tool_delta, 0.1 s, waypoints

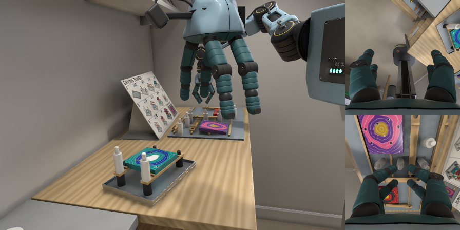R 139 241 1129, -1 100 -1, -96 0 28, 20, tips 18 -18 131, 19 18 131, -19 18 131, -19 -18 131. L 56 70 341, 0 100 0, -34 0 94, 112, tips 19 66 131, 19 -66 131, -19 -66 131, -19 66 131. Base. Camera 372, -2 26 96, 100 6 0

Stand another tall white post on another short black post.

R479493508500498500501t500500500i500500500m500500500r500500500 L500500500500500500500 B500500500
